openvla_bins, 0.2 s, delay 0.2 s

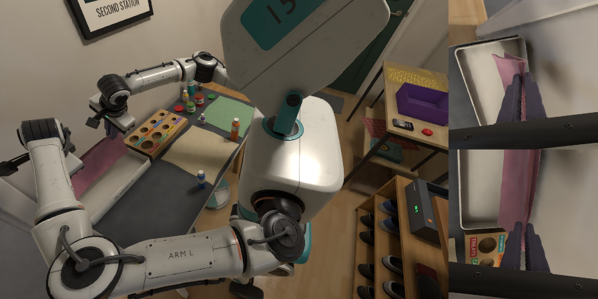R -408 -55 732, -47 40 79, -76 -64 -13, 7. L -493 70 618, -47 39 79, -75 -64 -13, 7. Base. Camera 728, 5 -66 -75

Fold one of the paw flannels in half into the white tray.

115 129 138 129 126 130 12 115 128 137 130 126 128 12 128 128 128
